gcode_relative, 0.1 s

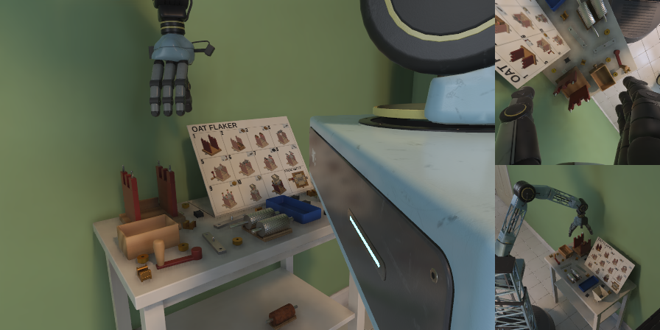R 471 -544 1130, 1 0 -100, -1 100 0, 152, tips 0 -92 176, 30 90 178, 0 90 178, -30 90 178. Base. Camera 216 295 1155, 9 -97 -22, -100 -8 -4

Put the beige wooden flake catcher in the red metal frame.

G91 G1 X0.1 Y0.1 Z-9.0
